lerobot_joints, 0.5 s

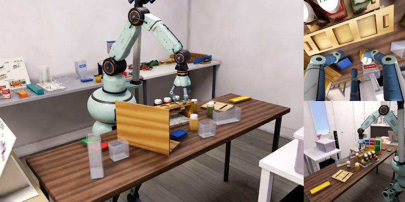R joints -19 23 105 -3 45 -14, 440 158 967, -1 1 -100, 82 57 0, 57, tips 0 -36 147, 31 18 146, -32 18 147. Torso joints 282. Base. Camera 1535 -922 1470, -75 59 -31, 62 78 -2
{"j1.pos": -19.1, "j2.pos": 22.6, "j3.pos": 105.0, "j4.pos": -2.8, "j5.pos": 45.5, "j6.pos": -14.0, "grip.pos": 40, "thumb_x.pos": 0.0, "thumb_y.pos": -36.5, "thumb_z.pos": 146.7, "index_x.pos": 31.4, "index_y.pos": 18.4, "index_z.pos": 146.3, "middle_x.pos": -31.9, "middle_y.pos": 18.3, "middle_z.pos": 146.6, "t1.pos": 282.0, "forward.pos": 0.0, "left.pos": 0.0, "turn_left.pos": 0.0}

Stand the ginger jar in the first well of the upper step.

{"j1.pos": -19.4, "j2.pos": 34.3, "j3.pos": 90.2, "j4.pos": -2.9, "j5.pos": 48.1, "j6.pos": 13.6, "grip.pos": 40, "thumb_x.pos": 0.0, "thumb_y.pos": -36.9, "thumb_z.pos": 146.7, "index_x.pos": 31.5, "index_y.pos": 18.5, "index_z.pos": 146.2, "middle_x.pos": -31.9, "middle_y.pos": 18.4, "middle_z.pos": 146.5, "t1.pos": 282.0, "forward.pos": 0.0, "left.pos": 0.0, "turn_left.pos": 0.0}
